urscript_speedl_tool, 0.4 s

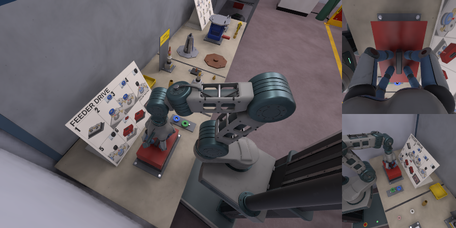R -8 629 297, 0 100 0, -34 0 94, 44, tips 0 -32 158, 31 0 158, 0 31 158, -31 0 157. Base. Camera 1529, 6 82 57, 100 -7 0

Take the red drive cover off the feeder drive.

speedl(in_tool([0.000, 0.000, 0.000, 0.00, 0.00, 0.00]), a=5)
rq_move(203)
set_thumb([0.000, 0.013, -0.001])
set_index([-0.014, 0.000, 0.000])
set_middle([0.000, -0.014, 0.000])
set_ring([0.013, 0.000, 0.000])
set_base([0.000, 0.000, 0.000])
